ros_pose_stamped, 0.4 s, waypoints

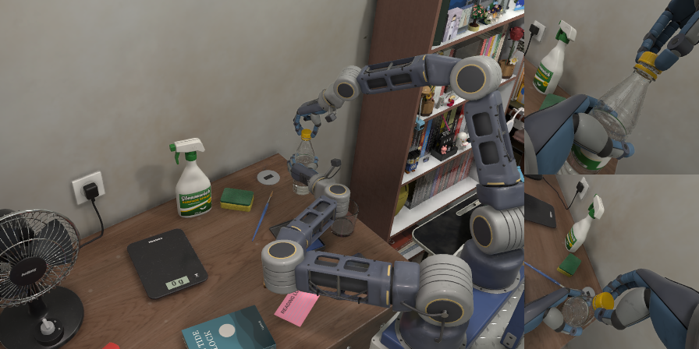R 789 -99 264, 0 1 -100, 97 26 0, 24, tips 12 21 104, 20 57 105, 4 57 105, -8 37 47. L 802 -115 154, 57 -81 -12, -82 -58 0, 43, tips 11 -7 105, 17 -62 105, 3 -62 105, -10 -64 102. Camera -73 1008 1263, 52 -56 -64, -72 -69 2
right_pose: {position: {x: 0.7892, y: -0.0991, z: 0.2642}, orientation: {x: -0.610, y: -0.793, z: -0.003, w: 0.002}}
right_gripper: {position: 0.0235}
right_thumb: {thumb_x: 0.0121, thumb_y: 0.0206, thumb_z: 0.1040}
right_index: {index_x: 0.0200, index_y: 0.0565, index_z: 0.1053}
right_middle: {middle_x: 0.0039, middle_y: 0.0570, middle_z: 0.1051}
right_ring: {ring_x: -0.0084, ring_y: 0.0366, ring_z: 0.0466}
left_pose: {position: {x: 0.8019, y: -0.1148, z: 0.1537}, orientation: {x: 0.665, y: -0.345, z: 0.588, w: 0.305}}
left_gripper: {position: 0.0425}
left_thumb: {thumb_x: 0.0111, thumb_y: -0.0068, thumb_z: 0.1053}
left_index: {index_x: 0.0169, index_y: -0.0621, index_z: 0.1048}
left_middle: {middle_x: 0.0035, middle_y: -0.0618, middle_z: 0.1051}
left_ring: {ring_x: -0.0105, ring_y: -0.0636, ring_z: 0.1024}

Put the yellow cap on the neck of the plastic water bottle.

right_pose: {position: {x: 0.7895, y: -0.0985, z: 0.2642}, orientation: {x: -0.843, y: -0.538, z: -0.004, w: 0.003}}
right_gripper: {position: 0.0086}
right_thumb: {thumb_x: 0.0146, thumb_y: 0.0397, thumb_z: 0.0980}
right_index: {index_x: 0.0183, index_y: 0.0453, index_z: 0.1021}
right_middle: {middle_x: 0.0049, middle_y: 0.0474, middle_z: 0.1011}
right_ring: {ring_x: -0.0084, ring_y: 0.0362, ring_z: 0.0465}
left_pose: {position: {x: 0.8022, y: -0.1146, z: 0.1547}, orientation: {x: 0.667, y: -0.345, z: 0.586, w: 0.304}}
left_gripper: {position: 0.0278}
left_thumb: {thumb_x: 0.0128, thumb_y: -0.0188, thumb_z: 0.1055}
left_index: {index_x: 0.0163, index_y: -0.0553, index_z: 0.1038}
left_middle: {middle_x: 0.0042, middle_y: -0.0567, middle_z: 0.1040}
left_ring: {ring_x: -0.0102, ring_y: -0.0580, ring_z: 0.1013}
